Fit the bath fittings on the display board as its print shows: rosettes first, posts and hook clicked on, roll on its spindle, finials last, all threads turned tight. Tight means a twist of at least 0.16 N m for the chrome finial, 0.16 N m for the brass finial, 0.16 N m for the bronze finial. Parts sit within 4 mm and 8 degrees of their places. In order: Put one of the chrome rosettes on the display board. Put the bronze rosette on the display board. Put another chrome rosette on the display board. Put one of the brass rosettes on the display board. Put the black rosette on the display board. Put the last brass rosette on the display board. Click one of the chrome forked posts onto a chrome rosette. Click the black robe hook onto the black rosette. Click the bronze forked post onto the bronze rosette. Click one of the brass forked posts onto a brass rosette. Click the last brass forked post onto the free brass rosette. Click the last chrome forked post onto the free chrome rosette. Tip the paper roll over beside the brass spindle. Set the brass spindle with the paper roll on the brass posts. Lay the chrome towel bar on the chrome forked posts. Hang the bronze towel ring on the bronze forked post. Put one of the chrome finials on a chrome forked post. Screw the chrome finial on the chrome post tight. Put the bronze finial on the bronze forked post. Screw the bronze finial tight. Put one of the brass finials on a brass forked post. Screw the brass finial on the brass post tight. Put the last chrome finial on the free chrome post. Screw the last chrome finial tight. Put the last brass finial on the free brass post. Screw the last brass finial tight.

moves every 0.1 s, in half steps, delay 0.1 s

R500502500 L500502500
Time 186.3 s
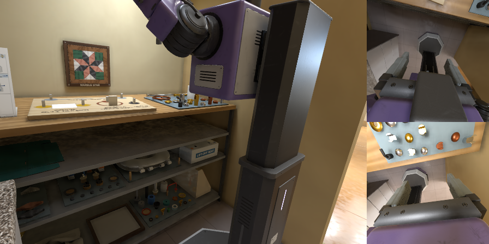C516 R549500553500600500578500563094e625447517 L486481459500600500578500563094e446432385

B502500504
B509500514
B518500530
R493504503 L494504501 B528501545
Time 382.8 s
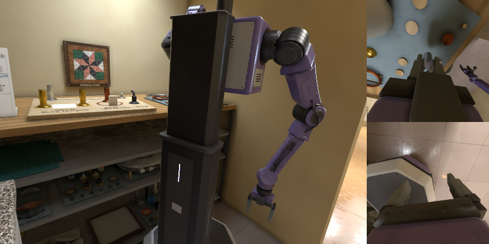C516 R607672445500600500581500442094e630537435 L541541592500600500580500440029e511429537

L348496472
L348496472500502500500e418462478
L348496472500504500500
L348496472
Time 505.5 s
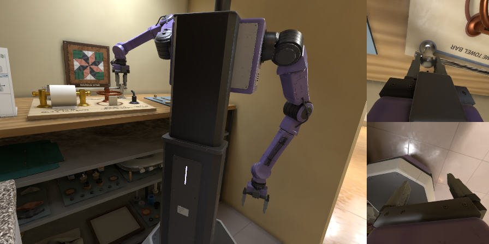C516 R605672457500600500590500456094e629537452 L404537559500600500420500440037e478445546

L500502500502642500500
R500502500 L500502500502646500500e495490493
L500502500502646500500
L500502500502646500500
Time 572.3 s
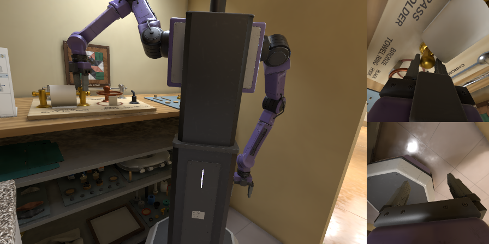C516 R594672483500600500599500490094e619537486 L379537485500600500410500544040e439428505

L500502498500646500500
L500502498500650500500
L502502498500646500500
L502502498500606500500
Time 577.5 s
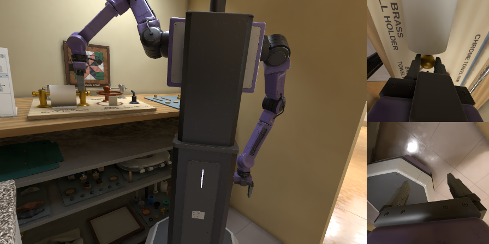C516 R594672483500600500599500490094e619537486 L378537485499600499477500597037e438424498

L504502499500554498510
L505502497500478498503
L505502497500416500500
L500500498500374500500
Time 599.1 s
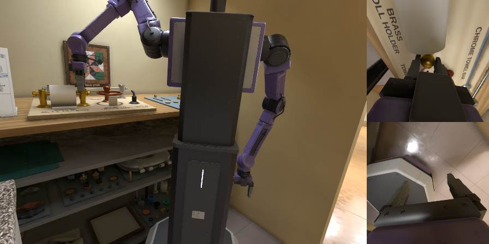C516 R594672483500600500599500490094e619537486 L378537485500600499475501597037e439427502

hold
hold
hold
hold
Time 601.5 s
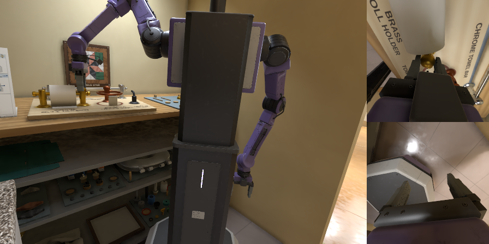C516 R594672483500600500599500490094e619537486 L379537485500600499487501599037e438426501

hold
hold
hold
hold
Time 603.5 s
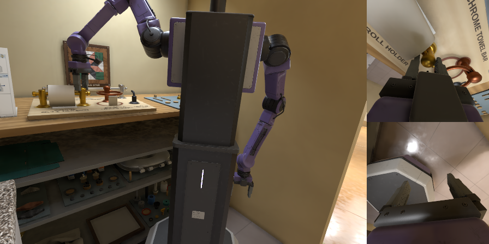C516 R594672483500600500599500490094e619537486 L379537485500600500522500598041e438424498

L505474507
L512448514502504500500
L534440541506522501500
L559448569510544499509
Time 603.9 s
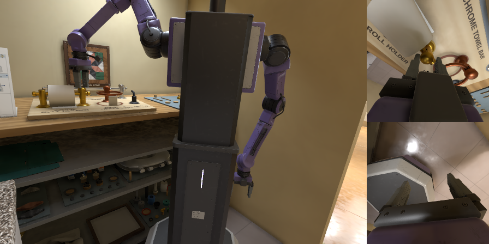C516 R594672483500600500599500490094e619537486 L379532486500600500523500597041e440423498

L581470597514562498500e575464483
L591486612516570498500e576474495
L598496619516572498500e569480496
L599500622518574499500e561484495
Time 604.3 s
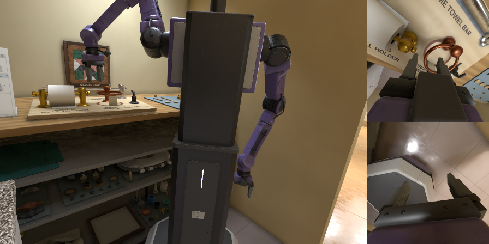C516 R594672483500600500599500490094e619537486 L393527503502600508556492582050e455416496

L603502622518574499500e559490498
L604502620518574499500e549492497
L608502619518576499500e540492492
L611502615519576497500e527490484
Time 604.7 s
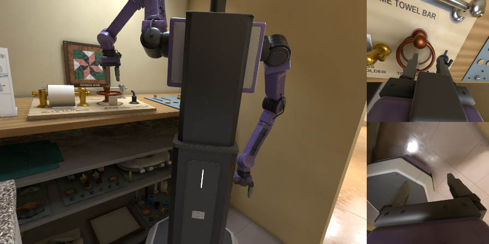C516 R594672483500600500599500490094e619537486 L407527520506599515581487557050e462415496

L617502610521578497500e519490481
L622500603521580497500
L630500594521582497500
L638500583520584499500
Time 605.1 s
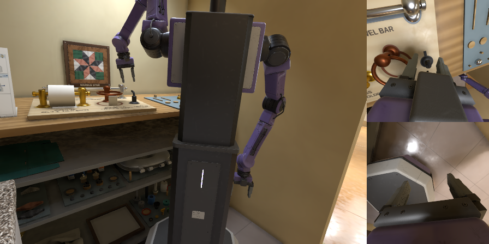C516 R594672483500600500599500490094e619537486 L428527539516597521598482511050e467414493

L643500571521584497500
L649500558521584497500e504492484
L653498543521582497500e504492484
L657498529521582497500e506492485
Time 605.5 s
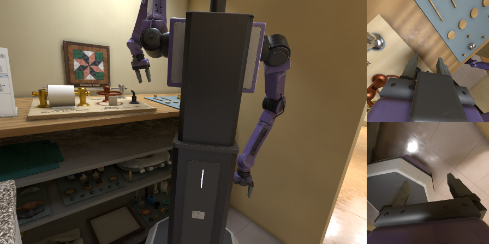C516 R594672483500600500599500490094e619537486 L451527549526594521592483465050e468412491

L660500513521580497500e505492482
L660500501521578497500e505494482
L659500491519576497500
L660500485519576497500
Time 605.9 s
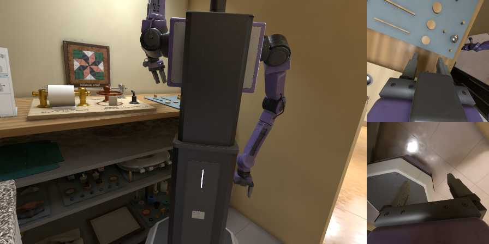C516 R594672483500600500599500490094e619537486 L476527550535592517568488428050e469412489

L658500481519576497500
L656502480519574497500
L644518481516570498500
L626540484514562498500
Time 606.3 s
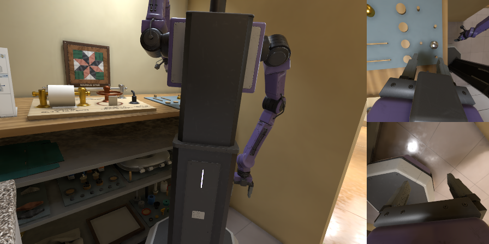C516 R594672483500600500599500490094e619537486 L497527548540591511538494408050e470412489

L589572489510542497500
L553592494507524497500
L525588498
L508570499
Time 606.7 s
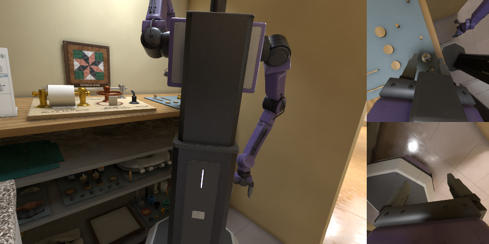C516 R594672483500600500599500490094e619537486 L511537546543590506516499401050e470416499

L502546500e488526539
L502526498e495516521
L502514500
hold
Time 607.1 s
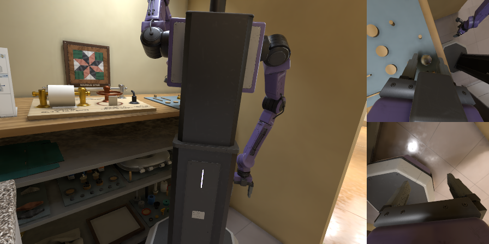C516 R594672483500600500599500490094e619537486 L512544546543590506515500401050e467422507

hold
hold
hold
hold
L498528500
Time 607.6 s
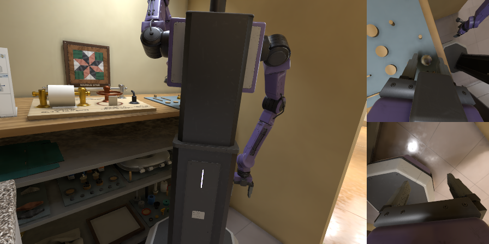C516 R594672483500600500599500490094e619537486 L512545546544590507515500401050e466422508

L498554500
L498574498
L498574500
L498554498
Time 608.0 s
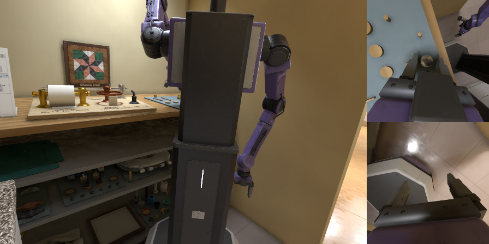C516 R594672483500600500599500490094e619537486 L512552546544590506515500401050e464427513

hold
hold
L500504498500498500460
L500502500500500500460
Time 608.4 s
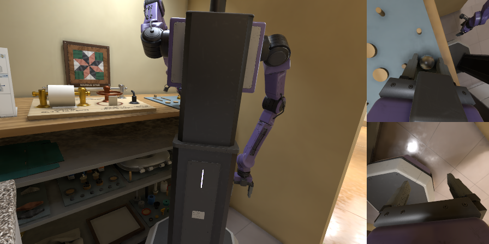C516 R594672483500600500599500490094e619537486 L512557546544590507516500401038e460433518

L500502500500500500462
hold
L500498500
L500478500
L500456500
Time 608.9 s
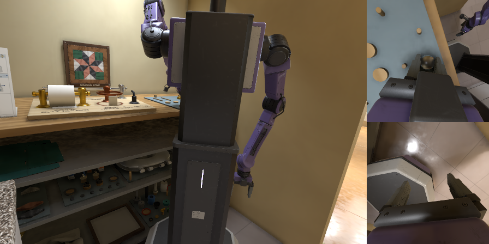C516 R594672483500600500599500490094e619537486 L512557546544590507516500401037e460432517

L500440500e538444449
L500440500e538446445
L500456498e530462458
L500476500e516480476
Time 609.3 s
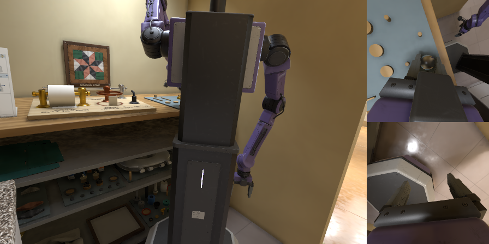C516 R594672483500600500599500490094e618537486 L512549546543590507516500401037e464425512

Le505492491
hold
hold
hold
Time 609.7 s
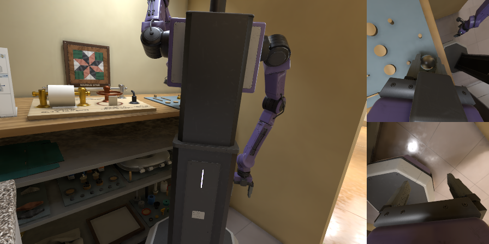C516 R594672483500600500599500490094e619537486 L511546546544590507516500401037e466423509

L500472502500482500500
L493442507500462500500
L478414515500438500500
L457408520500422500500
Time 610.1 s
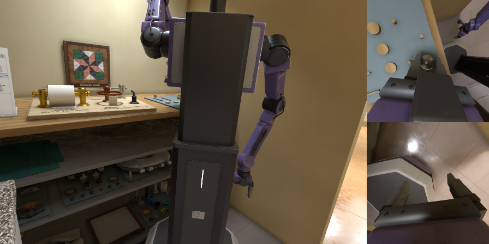C516 R594672483500600500599500490094e619537486 L511541547542590512527500404037e468418501

L429422530500414500500
L401444540498410500500e538466417
L377468543498410500500e530480444
L359486538500410500500e521490465
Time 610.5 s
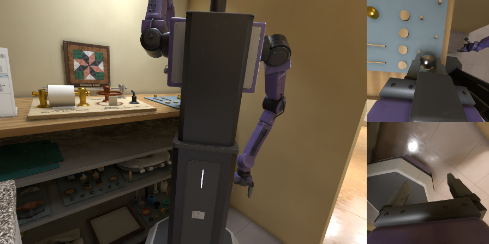C516 R594672483500600500599500490094e619537486 L500529551533590529567499426037e472411487

L349496520500410502500e510492475
L344502505500410502500e505494480
L342504489500410502500e515496482
L341504481500412502500e524498487
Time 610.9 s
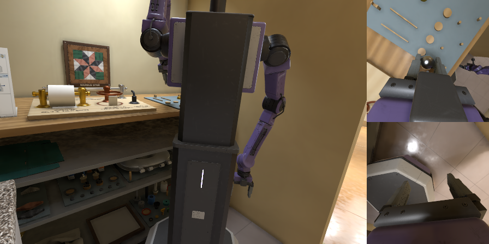C516 R594672483500600500599500490094e619537486 L476527555516590541594499466037e473410483

L342504473500412502500e531502496
L343504467500412502500
L344504461500412502500
L345504457498412502500
